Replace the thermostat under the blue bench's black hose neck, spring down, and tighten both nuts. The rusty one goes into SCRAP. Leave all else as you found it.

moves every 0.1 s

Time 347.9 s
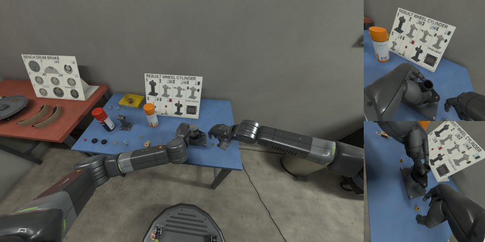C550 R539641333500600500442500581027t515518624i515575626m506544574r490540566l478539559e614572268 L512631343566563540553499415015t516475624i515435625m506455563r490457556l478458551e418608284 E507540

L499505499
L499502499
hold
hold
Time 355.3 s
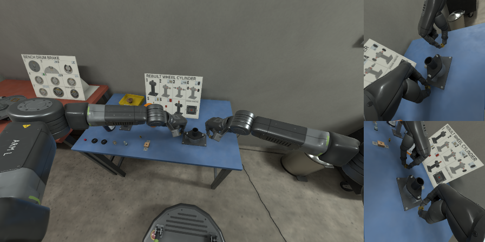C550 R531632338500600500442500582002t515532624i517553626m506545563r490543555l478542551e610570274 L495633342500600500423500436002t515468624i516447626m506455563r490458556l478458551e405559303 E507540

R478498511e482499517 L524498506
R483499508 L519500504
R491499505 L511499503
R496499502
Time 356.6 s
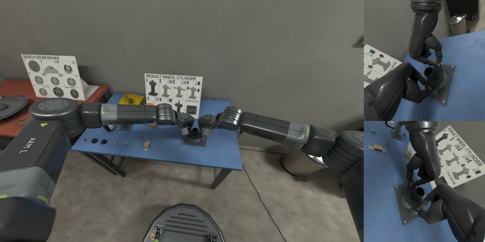C550 R524634342500600500442500581002t516532624i517553626m506545563r490543555l478542551e603571280 L504634345503600501423503436002t515468624i516447626m506455563r490458556l478458551e411562306 E507540

R499505499 L500504499
R500504498 L500504499
L500502499
hold
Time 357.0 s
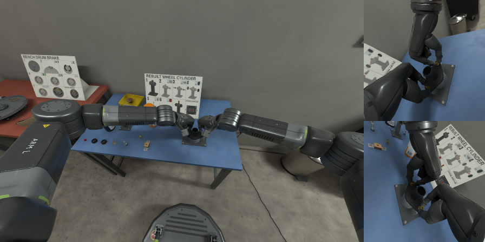C550 R524635342500600500442500581002t516533624i517554626m506545563r490543555l478542551e603572279 L504636345503600501423503436002t515468624i516447626m506455563r490458556l478458551e412563306 E507540

R499500499
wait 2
Rt501506499i500493498 Lt501494499i501506498
Rt500501500i500501500 L499500498t501500500i500499500
R500500498501500501500t500499500 L498500498501500499500t500501500
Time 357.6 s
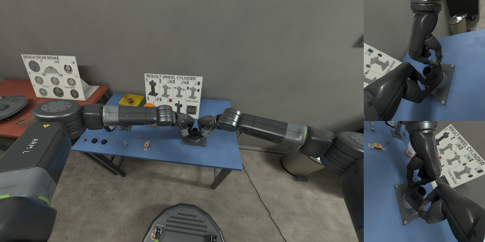C550 R524635343500600500442500581003t515531624i517554626m506545563r490543555l478542551e602572280 L504636345503600501423504436003t515468624i516446626m506455563r490458556l478458551e412564306 E507540

R501500497503500502500t501499500i501502500 L498500498502500498500t500502500i500499500
R503501495505500504500t501498500i500503500 L497500497504500496500t500503500i500499500
R504502494507500505500t501498500i500504500 L496501496505500494500t500503500i500499500
R505503493509500506500t500492500i498515499m500499504r500498504l501498502 L495501495506500493500t500508500i499489498m500500502r500500503l500501503
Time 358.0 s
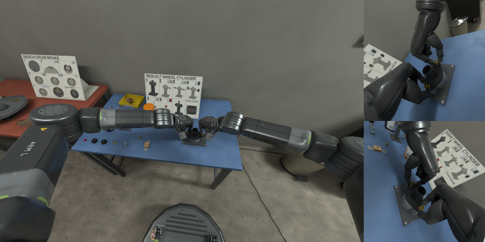C550 R524636342495600506442492581007t516529624i517556627m506545563r490543555l478542551e605574276 L503636344509599506424510436008t515471624i516442627m506455563r490458556l478458551e408566304 E507540

R505503492510500506500t499487500i498522496m500498507l500499503 L494502495507500492500t500513500i499482497m500501507r500501503
R505503493510500507500t499491500i498524494m500498507r500498507l500498506 L494502495508500492500t500510500i499482496m500500505r500502507l501502506
R504502494509500507500t500497500i499512498m500500504l500499504 L495501496507500493500t500504500i500491499m500500502l501501503
R503501496507500505500t500502500i500498502m500500505r500500504 L497501496506500494500t500499500i500500501m500500505r500500504l500500503
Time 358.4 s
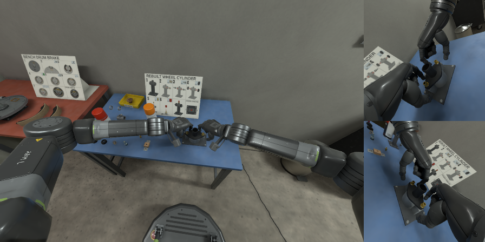C550 R526637340486597519443476579028t515519624i515580623m506543570r490540563l478540556e611580268 L501637343519597515425524438028t515482624i515424623m506456569r490460563l478460556e402574298 E507540

R502500496505500503500i500492503r500500502l501500502 L497500497504500496500t500497500i500504502r500500502l500500502
R506499496503500502500m500500503r500500502 L497500493502500498500t500497500r500500502
R509500494i500497500r500500502l500500502 L496499489m500500502e494501495
R510499495 L497499488r500500501l501500501e494500496
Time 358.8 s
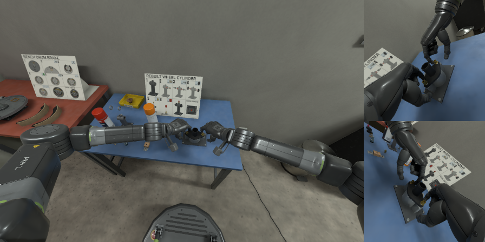C550 R527637339483596524444471578023t515521624i515574626m506543574r490541565l479539558e613582264 L500637341522596519426529439024t515479624i515426625m506456573r490460565l478460558e399577295 E507540

R509499494l500500501 L496499490
R506499493i501495500 L494500493i501506499
R503499492i501493499 L492499495i500507499
R500499491i501491499 L491499498i500508499l500501501
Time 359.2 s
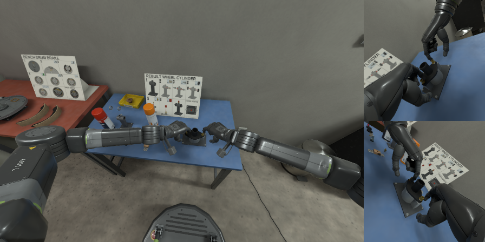C550 R530637337483596524445471578024t515521625i514577626m506543574r490541566l478539559e615581262 L499637338523596519426529439023t515479624i516425625m506456574r491460566l479460559e396577293 E507540

R497499490i502491499 L491499501
R494499492 L492500504
R493499494 L493500506
R493500497i500502500 L496499506i499498500
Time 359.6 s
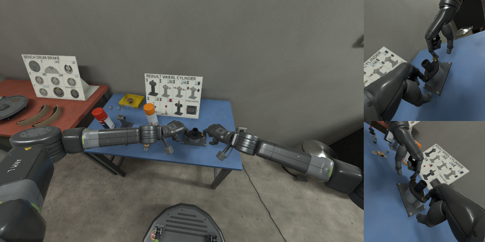C550 R529637334483596524444471578020t515521625i516568625m507543574r490541566l478539559e615583261 L496638339522596519426529439021t515479624i515431625m506456574r491460566l479461560e395577293 E507540

R493500499i499503501 L499498506i500497500
R493499501i499503501 L502499505i500497501
R494499504i499504501 L505499505
R496499506i499505500 L507499504i499494501
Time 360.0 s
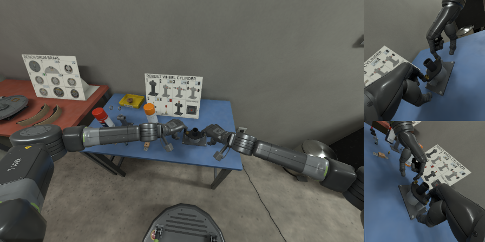C550 R527637335483596524444471578020t515521625i516568625m506543574r490541566l478539559e614584263 L496637342522596519427529439020t515479624i516432625m506456574r491460566l479461560e396576294 E507540

R499499508i499506500 L509499501i499493501
R503499508i499506500 L510499498i499491501
R506499507i499505500 L510499495i500491501
R508499504 L510499492
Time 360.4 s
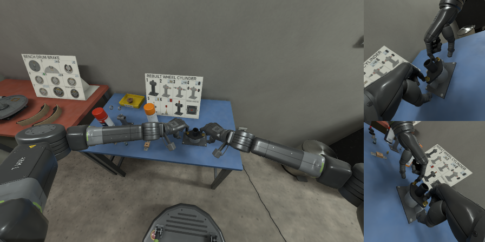C550 R526638337483596523444471577023t515521625i515574625m506543574r490541566l478539559e613583264 L498638342522596519427529438022t515479624i514429625m506456574r491460566l479461560e398576294 E507540

R509499502 L508499490
R509499499i499498500 L502499490i501501500
R508499497i499495500 L498499491i501503500
R506499494i500494500 L495499493i501505500
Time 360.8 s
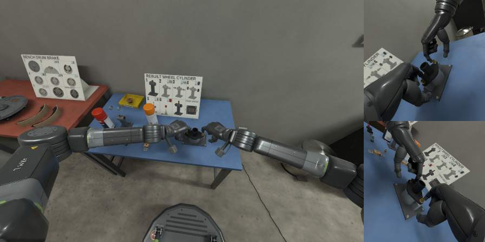C550 R529638338483596524444471578025t515521624i514579626m506543574r490541566l478539559e614582263 L499638339522596519426529439026t515479624i515421626m506456574r491460566l479461560e397578294 E507540

R503499492i501492500 L494499495i500506499
R501499491i502491500e503498497 L492499497i500508499
R497499491i502491500e502499498 L491499500i500509499
R494499492e500501500 L491499504i499507499
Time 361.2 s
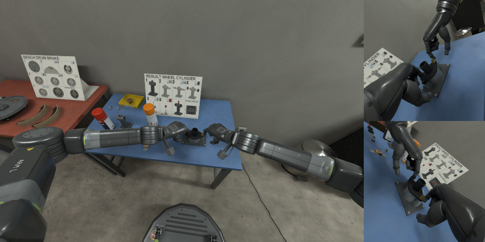C550 R530638336483596524444471578022t515521624i514572626m507543574r490541566l478539559e615582261 L498637337522596518426529439023t515479624i516426625m506456574r491460566l479461560e395578293 E507540

R493499494i501498499 L492499506
R493499497i500501500 L496500507i499500500
R493499499i500503500 L499499507i500498500
R493499501 L502499506
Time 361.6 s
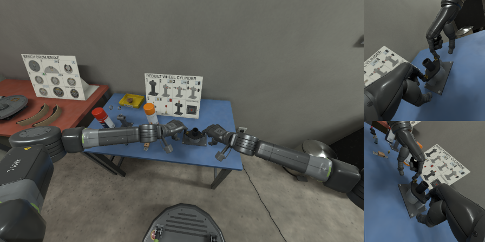C550 R528637334483596524444471578020t515521625i516569625m506543574r490541566l478539559e615583261 L496638340522596519426529439021t515479624i515431625m506456574r491460566l479461560e395576293 E507540

R494499504i500504500 L504498505i500496501
R496499506i499505500 L507499503i499494501
R499499507i499505501 L509499501i499493501
R502499507 L510499498i499491502
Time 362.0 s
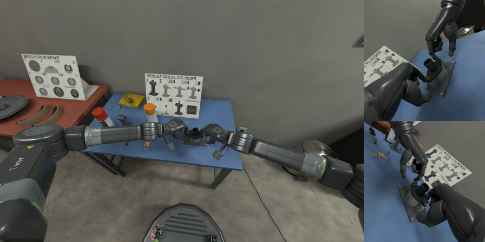C550 R526638336483596523444471578021t515521625i516571625m506543574r490541566l478539559e613583264 L497638342522596519427529438020t515479624i515432624m506456574r491460566l479461560e397576294 E507540

R505499507i499504501 L510499495e506500504
R508499505 L509499492i500492501
R509499502i499500499 L507499490i501497500
R508499498 L502499490i501501500
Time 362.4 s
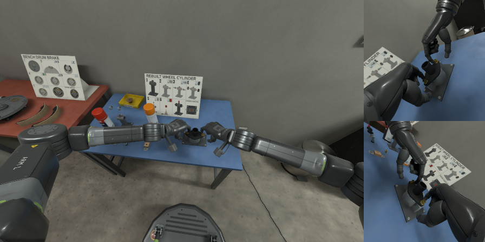C550 R528638338483596524444471578024t515521624i515577626m506543574r490541566l478539559e613582264 L499638341522596519427529439025t515479624i514421626m506456574r491460566l479461560e398577295 E507540

R507499496i499496499 L499499491i501504500
R505499494i500495499 L496499493i501505499
R504499492i501493499 L493499495i501507499
R501499490i501492499 L492499497i501508499
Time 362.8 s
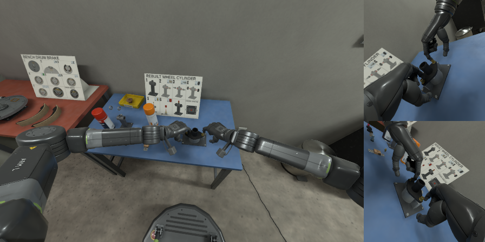C550 R530638337483596524444471578024t515521624i513577625m506543574r490541566l478539559e615581262 L499638338522596518426529439025t515479624i516422626m506456574r491460566l479461560e396577293 E507540

R497499490 L491499500i500508499
R494499492i501495500 L491499504i499505499
R493499494 L493499506i499502500
R493500497i501500501 L496499507i499500500
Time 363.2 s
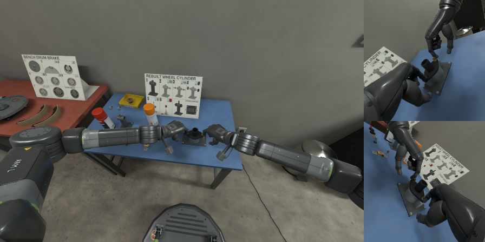C550 R529638334483596524444471578021t515521625i515569625m507543574r490541566l478539559e615583261 L496638339522596519426529439021t515479624i516430625m506456574r491460566l479461560e395576293 E507540

R493500499i500502501 L499499506i499498500
R493499501i500503501 L502499506
R494499503i500504500 L504499505i499496501
R496499506i499505500 L507499504i500494501
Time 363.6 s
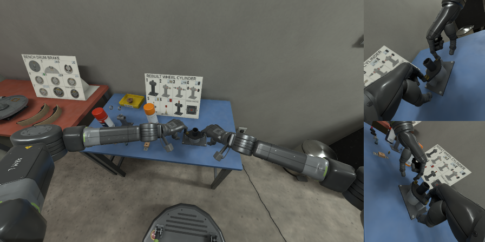C550 R527638335483596524444471578020t515521625i516569625m507543574r490541566l478539559e614584262 L496638342522596519426529439020t515479624i515432624m506456574r491460566l479461560e396576294 E507540

R499499508i499505500 L509499502i500494501
R500499511 L513499501i500493501
R500499512i499505501 L515499500i500493501
R500498509 L513498498
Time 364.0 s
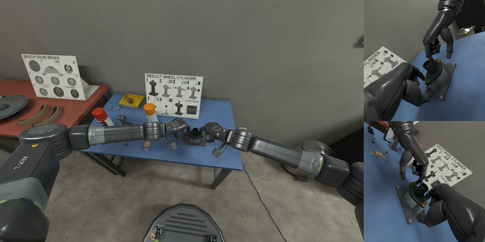C550 R526638339483596524444471578023t515521625i515574625m506543574r490541566l478539559e612583265 L500638343522596519427529439023t515479624i515425626m506456574r491460566l479461560e399577295 E507540

Ri500499500 Li500500501
Li500503500
Ri500497500
hold
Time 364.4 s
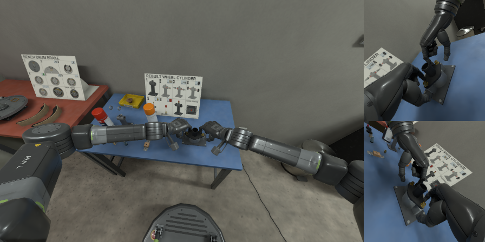C550 R526638339483596524444471578023t515521624i515574626m506543574r490541566l478539559e611583266 L501638343522596519426529439023t515479624i515426626m506456574r491460566l479461560e400577296 E507540

R503500498i500499500 L498500497
R508500495 L496500492
R510500493 L495499489
R509499494 L496499489
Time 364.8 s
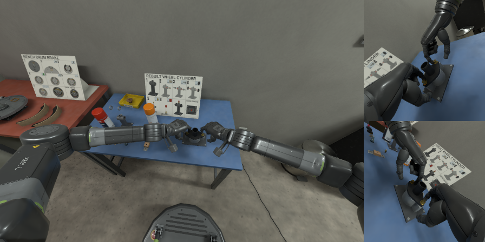C550 R528638338483596524444471578024t515521624i515576626m506543574r490541566l478539559e613583264 L500638340522596519426529439024t515479624i515423626m506456574r491460566l479461560e398578294 E507540

R508499494i500495499 L496499491i501505499
R506499493i501492499 L494499493i501508499
R503499491i501490499 L492499496i500510498
R499499490i502490499 L490499499i500510498
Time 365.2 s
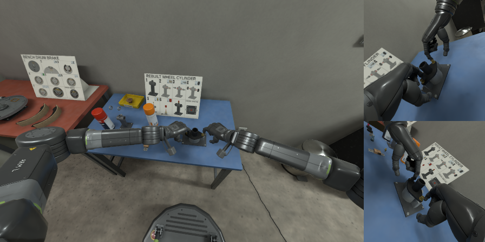C550 R530638337483596524445471578024t515521624i514576626m506543574r490541566l478539559e615582261 L498638337523596518426529439024t515479624i516425626m506456574r491460566l479461560e396578293 E507540

R495499490i502490499 L490499502i499508499
R493500492 L492499505
R493500496i501500500e498500503 L496500505i499498501
R493499498i500504501 L498499506i500496501
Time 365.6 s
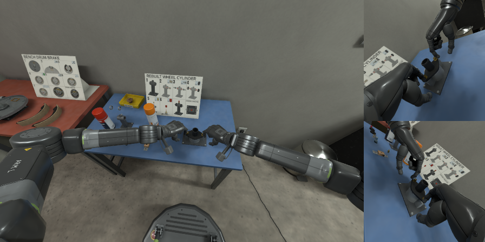C550 R529638334483596524444471578020t515521624i516567625m507543574r490541566l478539559e615583261 L496638339522596519426529439020t515479624i515432625m506456574r491460566l479461560e395577292 E507540

R493498501 L501499506
R493499502i499503500 L503498506i500497500
R495499505i499504500 L506499505i499495500
R498499507i499504500 L508499503i499494501
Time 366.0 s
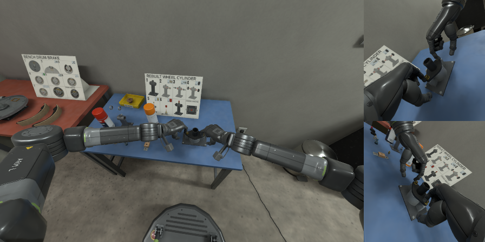C550 R526638335483596524444471578020t515521625i516569625m506543574r490541566l478539559e614584263 L496638342522596519427529439020t515479624i516432625m506456574r491460566l479461560e396576294 E507540

R501499507 L509499499i499493501
R503499507i499504501 L509499497i500492501e506500504
R506499506i499503501 L509499493i500493501
R509499505 L509498490
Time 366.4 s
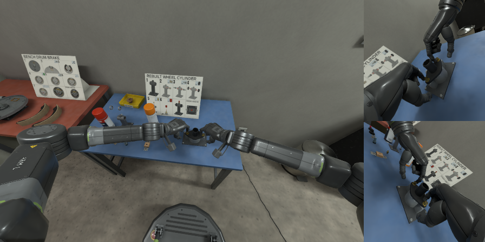C550 R526638337483596524444471577023t515521624i515575626m506543574r490541566l478539559e613583264 L499638342522596519427529438024t515479624i514424626m506456574r491460566l479461560e398577295 E507540

R511499502 L506499489i501500500
R511499499i499498499 L502499489i502503500
R509499496i499496499 L498499490i501505499
R506499492i500495499 L494499492i501506499
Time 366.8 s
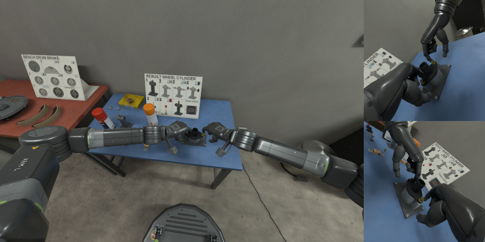C550 R530638338483596524444471578024t515521624i514576626m506543574r490541566l478539559e614582263 L500638338522596519426529439025t515479624i515423626m506456574r491460566l479461560e397578294 E507540

R503499490 L492499495i500506499
R500499490i501495499 L490499498
R496499491 L491499502
R492499494 L493499507
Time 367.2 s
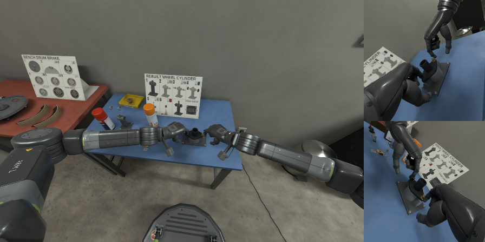C550 R530638335483596524444471578022t515521624i515572625m507543574r490541566l478539559e616582261 L496638338522596519426529439022t515479624i515428625m506456574r491460566l479461560e395578292 E507540

R490499497i501500501 L497499509i499500500
R489499499i500501501 L499499510
R489499501 L501499510i499497501
R490499504i500503500 L504499511i499495501
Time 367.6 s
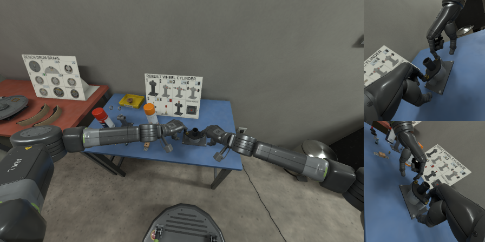C550 R526638334483596524444471578022t515521625i515571626m507543574r490541566l478539559e614584262 L495638342522596519426529439021t515479624i515430625m506456574r491460566l479461560e396576293 E507540

R493499507i500501500 L507499507i500496501
R496498509 L509499504
R501499508 L509498498i501500500
R506499505 L506498494i500501500
